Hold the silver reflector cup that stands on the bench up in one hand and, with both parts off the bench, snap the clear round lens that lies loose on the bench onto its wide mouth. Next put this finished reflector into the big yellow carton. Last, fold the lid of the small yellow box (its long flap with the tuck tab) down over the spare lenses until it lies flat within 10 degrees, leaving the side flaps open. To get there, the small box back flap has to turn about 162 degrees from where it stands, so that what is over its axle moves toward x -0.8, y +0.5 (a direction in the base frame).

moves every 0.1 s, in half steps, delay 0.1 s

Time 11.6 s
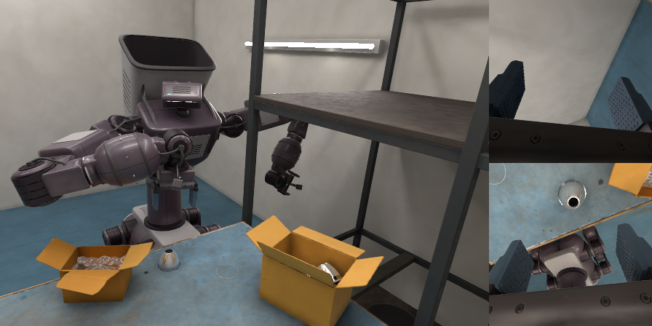C519 R457606461493600498408493461094e378582435 L569658641560542568459589481094e571563643

R550524525501526494500e543478495
R522540522503524495500e514502499
R502554520503526495500e496520502
R480574518500526496500
R462586517500526496500
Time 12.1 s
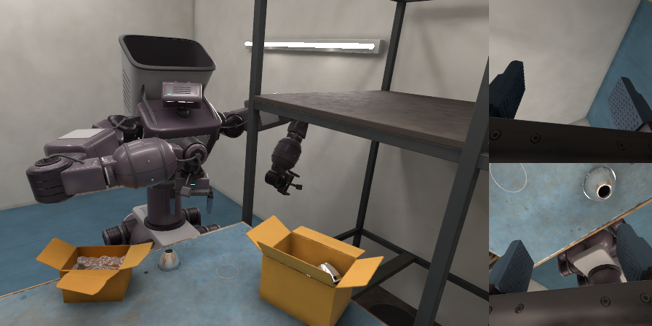C519 R465615467497600500401497484094e388579433 L569658641560542568459589481094e571563642

R447592515500524496500
R443588510502520497500
R447572508501516498500e440532515
R457554505500512500500e450526514
R470538503498508499500
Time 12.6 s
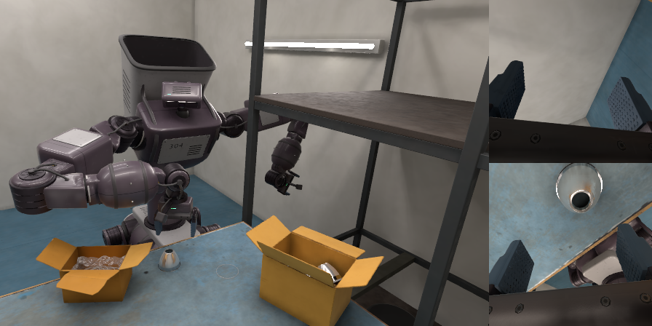C519 R453635470500600500400500502094e374588436 L569658641560542568459589481094e571563642

R478526501
R487514502
hold
hold
hold
R502518485500492500500
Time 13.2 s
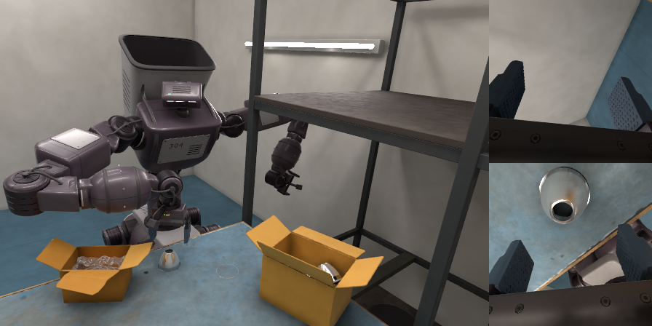C519 R449640470500600500400500504094e369590438 L569658641560542568459589481094e571563643

R503538472500484500500
R502554469502484501500
R500554477500488500500
R501546487500492500500
R501536491
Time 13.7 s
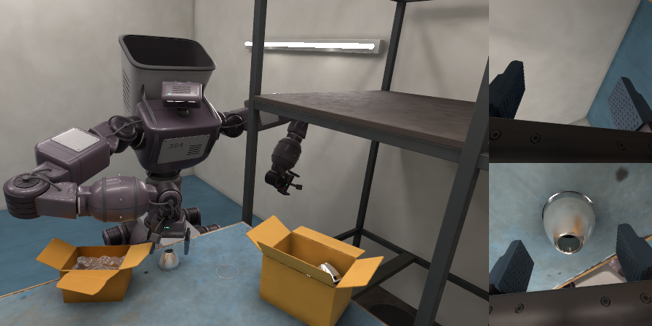C519 R449649465500600500400500494094e367593439 L569658641560542568459589481094e571563643

R502526497500498500500
R499522497
R498518499
R500516500
hold
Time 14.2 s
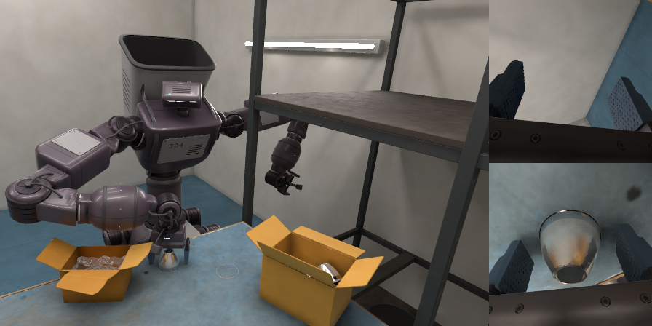C519 R449656464500600500400500492094e367597440 L569658641560542568459589481094e571563643

hold
hold
R500500500500500500465
hold
hold
hold
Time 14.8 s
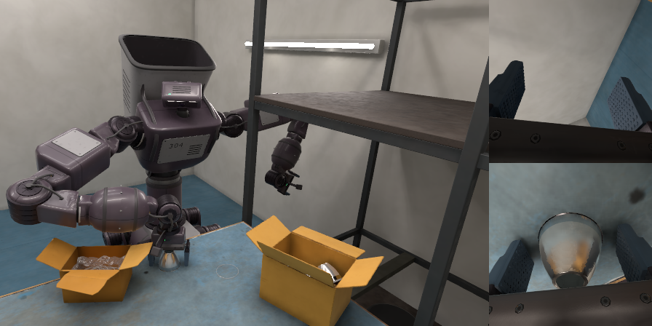C519 R449657464500600500400500492089e367597440 L569658641560542568459589481094e571563643

hold
hold
hold
hold
R500500500500500500495
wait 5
R521484508500492500500
R544470517500482500500
R566464530500472500500
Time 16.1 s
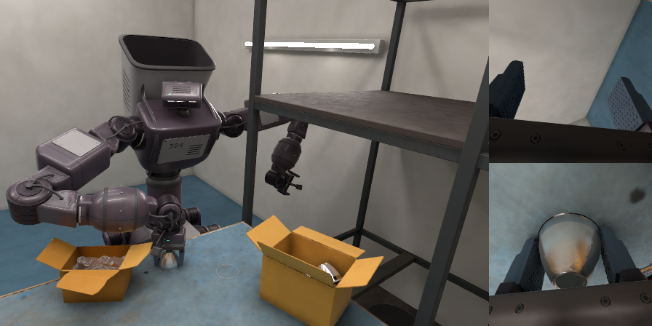C519 R450656464500600500400500491062e368598440 L569658641560542568459589481094e571563643

R572470539500466500500e587510487
R577474543500462500500e595510489
R576478545500460500500e594510495
R573484546501460498500e590512502
R571490545501460498500e587508506
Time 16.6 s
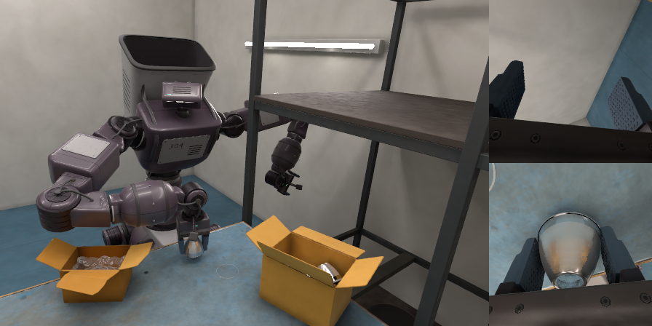C519 R468649473500600500407500462062e390600437 L569658641560542568459589481094e571563642

R569494544500460500500
R569496544498460499500
R568498545498462499500
R568500545500462500500
R567504547500462500500
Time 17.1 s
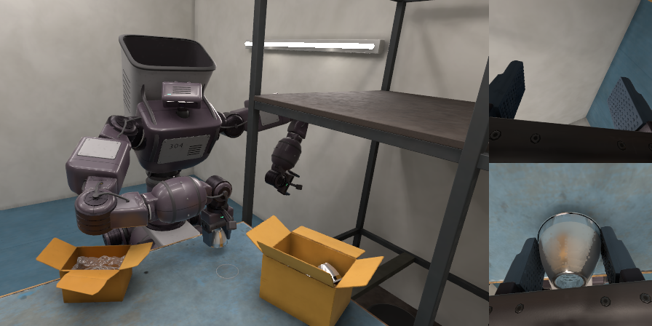C519 R486647484500600500426500433062e412602440 L569658641560542568459589481094e571563642

R566506546501460498500
R566510546499460497500
R567514544500462500500
R567518544500464500500e572498536
R561520541500466500500
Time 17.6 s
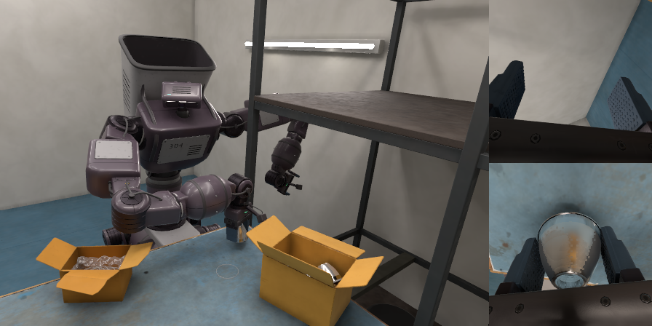C519 R503649496500600500453500412062e431604447 L569658641560542568459589481094e571563642

R549522534499472497500
R537522527500480500500
R525518517500488500500
R519514511500492500500
R512514507499494497500
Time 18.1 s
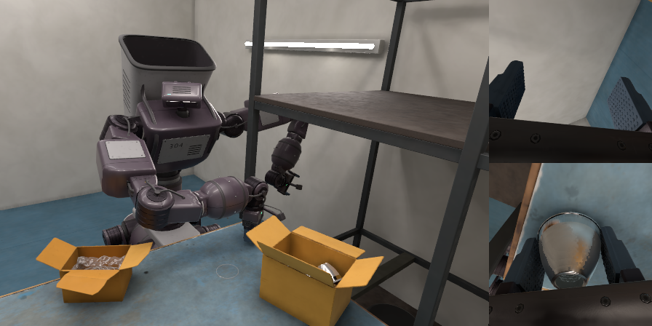C519 R515654504500600500473500404062e443604454 L569658641560542568459589481094e571563643

R510512506500494500532
hold
hold
hold
hold
